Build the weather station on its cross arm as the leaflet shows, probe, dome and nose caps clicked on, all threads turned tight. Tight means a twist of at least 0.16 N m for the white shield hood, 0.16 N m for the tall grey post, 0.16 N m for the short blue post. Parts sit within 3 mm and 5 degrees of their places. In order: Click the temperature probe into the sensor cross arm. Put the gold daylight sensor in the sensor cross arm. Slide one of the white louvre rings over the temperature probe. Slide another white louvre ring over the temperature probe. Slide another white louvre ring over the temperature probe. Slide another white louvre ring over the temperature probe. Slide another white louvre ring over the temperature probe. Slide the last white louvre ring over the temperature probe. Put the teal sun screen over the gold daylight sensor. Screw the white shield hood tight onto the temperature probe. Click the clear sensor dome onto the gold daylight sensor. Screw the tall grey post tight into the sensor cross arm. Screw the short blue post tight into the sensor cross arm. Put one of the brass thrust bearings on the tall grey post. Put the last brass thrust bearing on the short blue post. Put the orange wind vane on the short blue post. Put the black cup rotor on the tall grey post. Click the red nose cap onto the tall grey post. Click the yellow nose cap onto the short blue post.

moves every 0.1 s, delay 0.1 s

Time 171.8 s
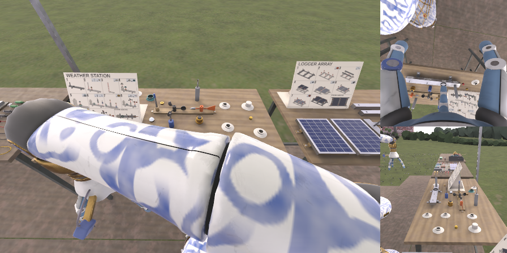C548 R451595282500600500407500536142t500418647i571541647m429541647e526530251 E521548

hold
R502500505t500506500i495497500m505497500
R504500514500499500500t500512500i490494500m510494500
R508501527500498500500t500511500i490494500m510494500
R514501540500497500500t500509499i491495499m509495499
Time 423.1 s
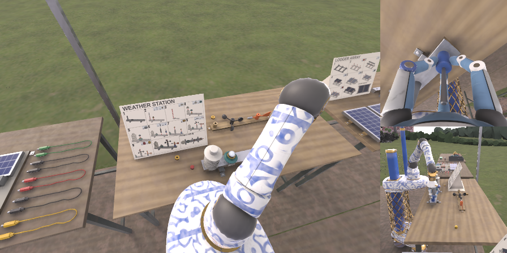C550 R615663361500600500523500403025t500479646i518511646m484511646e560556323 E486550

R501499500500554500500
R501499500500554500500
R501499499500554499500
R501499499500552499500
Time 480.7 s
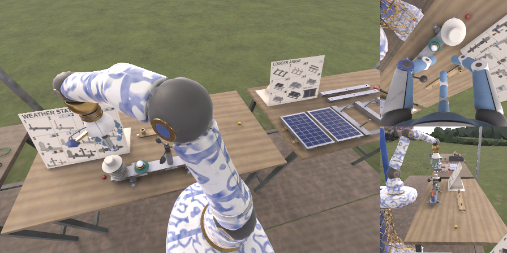C550 R417618328500600500449500586035t500474647i522513647m478513646e487539293 E486550

R454532491500506501500
R458537492500505501500
R463541493500504501500
R467545494500504501500
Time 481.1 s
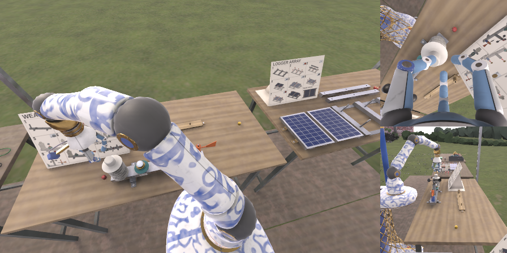C550 R398633324501600499456501590035t500474647i522513647m478513646e471552295 E486550

R472548495501503501500
R477552496501503501500
R483554497
R488553498500501501500
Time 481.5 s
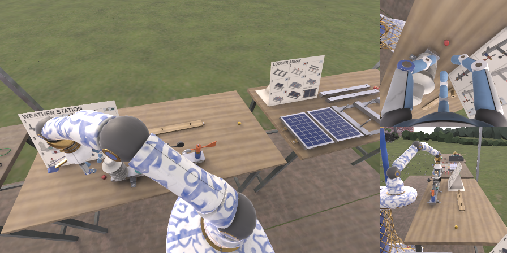C550 R388655322501600500460500592035t500474647i522513647m478513646e459565297 E486550

R494545499500501501500
R498534500
R500521500
R500512500
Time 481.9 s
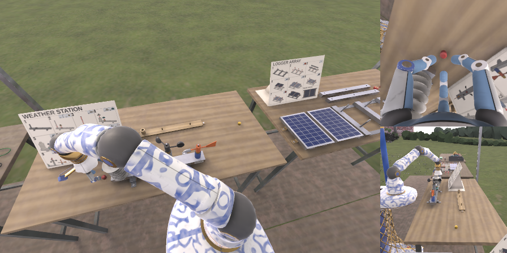C550 R386670322500600500461500592035t500474647i522513647m478513646e455573298 E486550

R500506500
hold
hold
hold
hold
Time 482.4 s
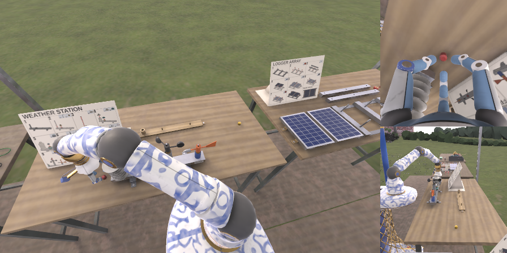C550 R386671322500600500461500592035t500474647i522513647m478513646e454573298 E486550

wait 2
R501505500m501500500
R501511501
R501516501
R501517501
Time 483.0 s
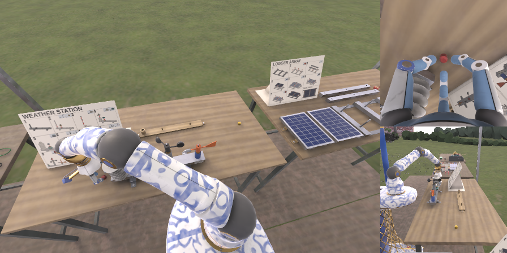C550 R386676322500600500461500592035t500474647i522513647m478513646e453576299 E486550

R501515500
R500510500
R500505500
hold
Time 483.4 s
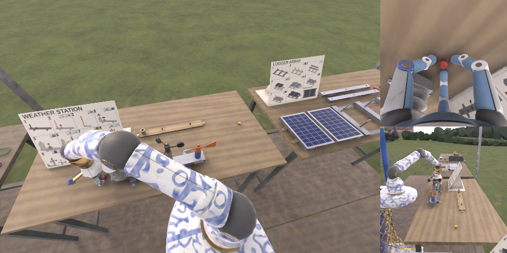C550 R386680322500600500461500592035t500474647i522513647m479513646e452578299 E486550

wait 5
Rt500505500i495497500m504497500
hold
Rt500505500
Rt500505500i495497500m504498500
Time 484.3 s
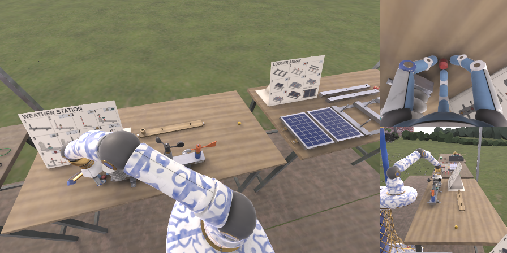C550 R386681322500600500461500592027t500479647i518511647m482511646e452578299 E486550

Rt500505500i495497500m504498500
Rt500505500i495497500m504498500
Rt500505500i495497500m504497500
Rt500502499i497498498m503498499
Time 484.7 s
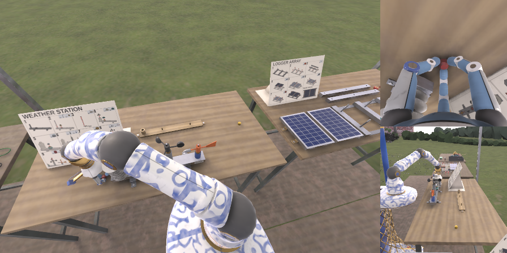C550 R386681322500600500461500592018t500484647i514508647m485509647e452578299 E486550

Rt500507496i491494494m509495495
Rt500511493i485491490m515492491
R500492500t500513493i484491490m516491490
R500479500
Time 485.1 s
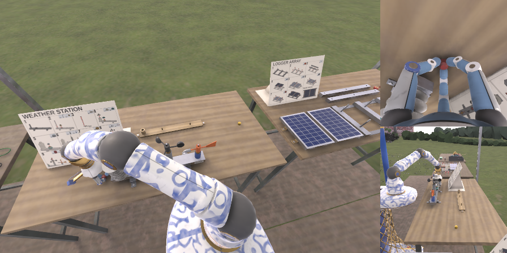C550 R386680322500600500461500592015t500485646i513507646m486508646e453577299 E486550

R502465500
R503454501m514490491
R505448501500501500500i484492491
R507446501500502500500
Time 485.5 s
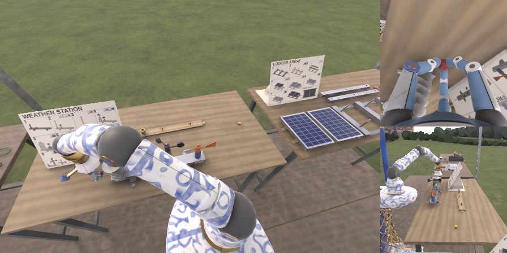C550 R387664323499600500461500592014t500485646i513507646m487508646e458567297 E486550

R511447502500502499500
R516448503500503499500
R521451504500504500500
R527454505500505500500
